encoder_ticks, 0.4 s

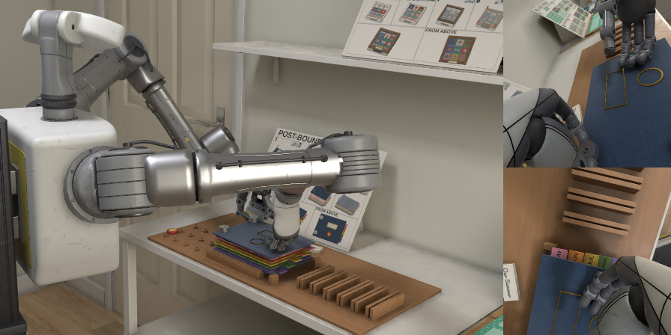R joints 87 43 -91 92 -78 46 -17, 604 61 121, 19 88 -44, -10 -43 -90, 39, tips 14 23 134, 25 78 136, 7 78 135, -11 79 131. L joints 105 63 -139 109 30 0 72, 636 210 87, 1 0 -100, -64 77 0, 10, tips 17 -32 123, 18 -69 124, 7 -48 68, -11 -46 60. Torso joints 672. Base. Camera -328 -1236 697, 53 81 -26, 84 -54 3
3036,2535,1010,3089,1164,2569,1853,39,14,23,134,25,78,136,7,78,135,-11,79,131,3248,2761,471,3291,2386,2050,2864,10,17,-32,123,18,-69,124,7,-48,68,-11,-46,60,672,0,0,2048

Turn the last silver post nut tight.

3028,2535,1008,3090,1157,2558,1852,51,14,23,134,25,78,136,7,102,137,-11,79,132,3180,2665,508,2956,2026,2627,2772,0,17,-41,119,20,-60,120,7,-48,68,-11,-46,60,671,0,0,2048
